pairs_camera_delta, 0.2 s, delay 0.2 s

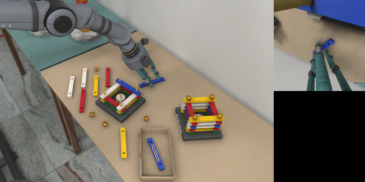R 70 -52 1063, 45 52 73, -86 48 20, 40. Camera 760, 4 -68 -73

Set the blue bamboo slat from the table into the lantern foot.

position x=+0 y=+2 z=+1 rotation rx=+0.1 ry=+0.1 rz=+0.0 grip=-9
